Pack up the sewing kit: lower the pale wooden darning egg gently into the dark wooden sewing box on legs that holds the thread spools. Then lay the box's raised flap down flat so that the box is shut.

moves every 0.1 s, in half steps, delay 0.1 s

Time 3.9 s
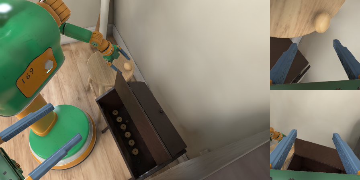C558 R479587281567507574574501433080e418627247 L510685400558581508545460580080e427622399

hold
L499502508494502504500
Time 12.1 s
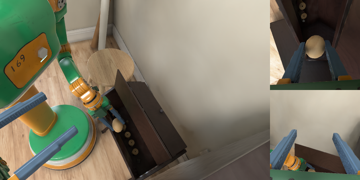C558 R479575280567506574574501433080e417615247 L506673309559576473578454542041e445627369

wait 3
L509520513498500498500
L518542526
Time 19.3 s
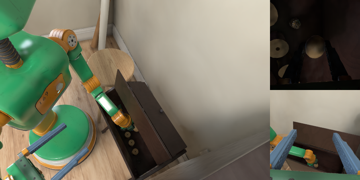C558 R479616281567507574574501433080e418656247 L533736331544588516578454543041e472663354

L504508502
L500500500
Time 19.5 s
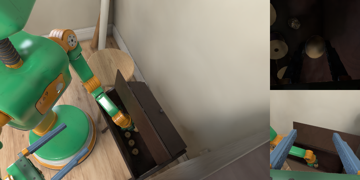C558 R479616281567506574574501433080e418656247 L533737331544589516578454543041e473663353

L498498502
hold
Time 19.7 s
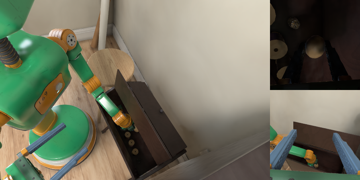C558 R479616280567506574574501433080e418657247 L533737331544589516578454543041e473663354

L500500502
hold
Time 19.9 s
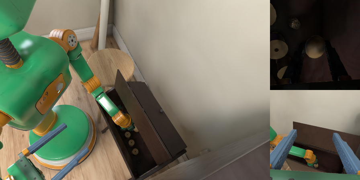C558 R479616280567507574574501433080e418657247 L533737331544589515578454543041e473663354

hold
L498498500500500500510
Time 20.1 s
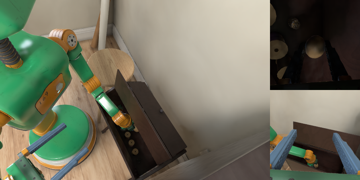C558 R479616281567506574574501433080e418656247 L533737332544588516578454543041e473663354

hold
L498496500
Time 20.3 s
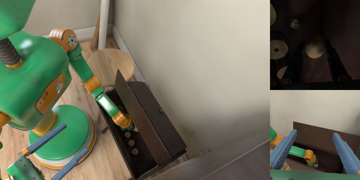C558 R479616281567507574574501433080e418656247 L533736332544588516578454542049e473663354

L494498500
L488484497
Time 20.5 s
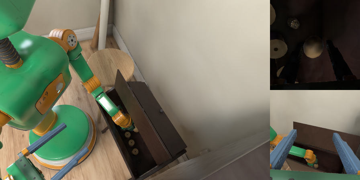C558 R479616281567507574574501433080e418656247 L533736331544588516578454542050e473663354

L482468497
L480460496
